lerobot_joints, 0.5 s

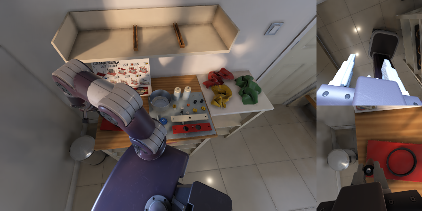R joints 6 29 43 80 -46 20 91, 497 -291 176, 20 -27 -94, -81 -59 0, 21. L joints 17 -7 27 136 0 24 -17, 261 250 293, 0 0 -100, 0 -100 0, 60. Torso joints 832. Base. Head -67 58. Camera -30 -63 894, 21 -49 -85, -92 -40 0
{"right_j1.pos": 6.0, "right_j2.pos": 28.7, "right_j3.pos": 43.2, "right_j4.pos": 80.4, "right_j5.pos": -46.4, "right_j6.pos": 20.2, "right_j7.pos": 90.6, "right_grip.pos": 22, "left_j1.pos": 17.0, "left_j2.pos": -6.7, "left_j3.pos": 26.7, "left_j4.pos": 136.4, "left_j5.pos": 0.1, "left_j6.pos": 23.7, "left_j7.pos": -17.2, "left_grip.pos": 64, "t1.pos": 832.2, "forward.pos": 0.0, "left.pos": 0.0, "turn_left.pos": 0.0, "pan.pos": -66.5, "tilt.pos": 58.0}

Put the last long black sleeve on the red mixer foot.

{"right_j1.pos": 6.0, "right_j2.pos": 33.7, "right_j3.pos": 50.6, "right_j4.pos": 71.5, "right_j5.pos": -54.2, "right_j6.pos": 17.9, "right_j7.pos": 98.8, "right_grip.pos": 0, "left_j1.pos": 17.1, "left_j2.pos": -6.7, "left_j3.pos": 26.7, "left_j4.pos": 136.4, "left_j5.pos": 0.1, "left_j6.pos": 23.6, "left_j7.pos": -17.2, "left_grip.pos": 64, "t1.pos": 832.3, "forward.pos": 0.1, "left.pos": 0.1, "turn_left.pos": 0.0, "pan.pos": -66.4, "tilt.pos": 58.0}
